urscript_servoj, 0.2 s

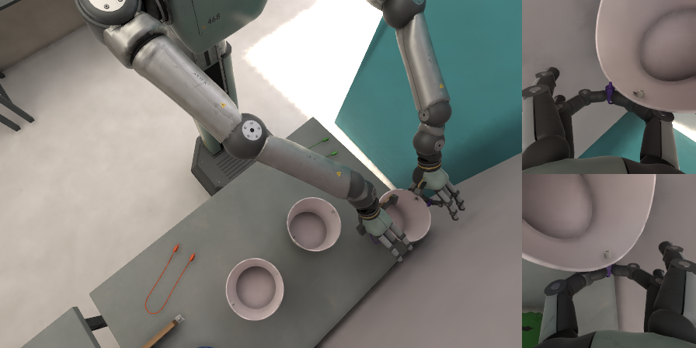R joints 68 -5 -100 32 -30 -21 118, 786 27 121, 62 11 -77, 78 -2 63, 4, tips 0 -12 129, 23 77 145, 0 10 131, -23 78 145. L joints 66 27 -90 53 -27 -16 111, 808 217 141, 64 -11 -76, -77 -17 -62, 4, tips 0 12 129, 23 -77 145, 0 -10 131, -23 -77 145. Torso joints 860. Base. Camera 635 -331 1029, -27 22 -94, 65 76 -1
servoj([1.1809, -0.0841, -1.7522, 0.5623, -0.5155, -0.3733, 2.0603]) # right
rq_move(247) # right
set_thumb([0.000, -0.012, 0.129]) # right
set_index([0.023, 0.077, 0.145]) # right
set_middle([0.000, 0.010, 0.131]) # right
set_ring([-0.023, 0.078, 0.145]) # right
servoj([1.1584, 0.4728, -1.5658, 0.9189, -0.4783, -0.2878, 1.9444]) # left
rq_move(247) # left
set_thumb([0.000, 0.012, 0.129]) # left
set_index([0.023, -0.077, 0.145]) # left
set_middle([0.000, -0.010, 0.131]) # left
set_ring([-0.023, -0.077, 0.145]) # left
set_torso([0.860])
set_base([0.000, 0.000, 0.0000])

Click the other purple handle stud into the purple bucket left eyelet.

servoj([1.1794, -0.1031, -1.7485, 0.5469, -0.5165, -0.3721, 2.0580]) # right
rq_move(255) # right
set_thumb([0.000, 0.010, 0.111]) # right
set_middle([0.000, -0.023, 0.099]) # right
servoj([1.1575, 0.4623, -1.5621, 0.9218, -0.4809, -0.2985, 1.9536]) # left
rq_move(255) # left
set_thumb([0.000, -0.009, 0.112]) # left
set_index([0.023, -0.078, 0.145]) # left
set_middle([0.000, 0.023, 0.097]) # left
set_ring([-0.023, -0.078, 0.145]) # left
set_base([0.000, 0.000, 0.0003])
